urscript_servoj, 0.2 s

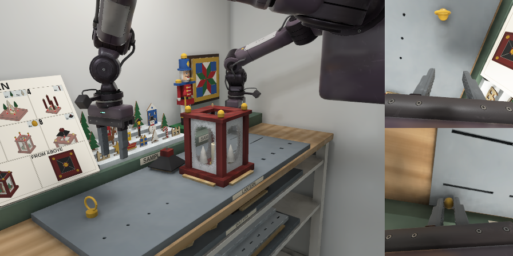R joints 87 27 -126 37 -62 27 93, 626 -375 47, 0 0 -100, -27 96 0, 17. L joints 106 36 -126 78 -66 18 52, 569 275 133, 0 0 -100, 98 19 0, 52. Torso joints 720. Base. Camera -82 719 391, 64 -73 -26, -76 -65 -3
servoj([1.5167, 0.4712, -2.2004, 0.6509, -1.0872, 0.4667, 1.6155]) # right
rq_move(216) # right
servoj([1.8508, 0.6292, -2.2051, 1.3576, -1.1560, 0.3130, 0.9113]) # left
rq_move(135) # left
set_torso([0.720])
set_base([0.000, 0.000, 0.0000])

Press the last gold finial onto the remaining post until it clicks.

servoj([1.6188, 0.5544, -2.1342, 0.8497, -1.1685, 0.3738, 1.6627]) # right
rq_move(255) # right
servoj([1.8515, 0.6309, -2.2050, 1.3598, -1.1558, 0.3121, 0.9116]) # left
set_base([0.000, 0.000, 0.0002])
